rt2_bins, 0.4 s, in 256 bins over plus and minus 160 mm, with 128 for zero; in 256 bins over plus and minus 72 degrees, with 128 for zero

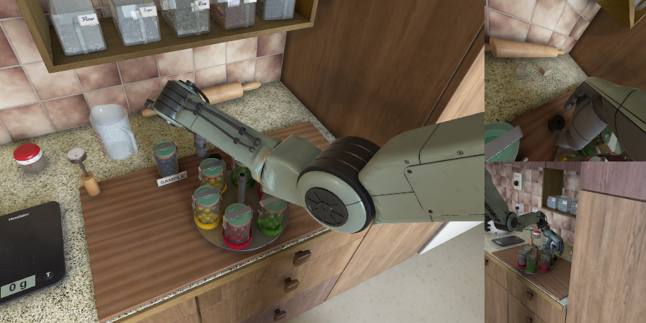R 720 75 66, 1 0 -100, 37 -93 0, 34, tips 20 19 148, 20 93 150, 8 52 90, -13 49 80. Base. Camera 185 336 654, 58 -38 -73, -51 -86 4

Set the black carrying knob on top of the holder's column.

0 128 129 115 128 129 128 198 128 133 128 128 122 128 128 128 128 128 128 128 128 128 128
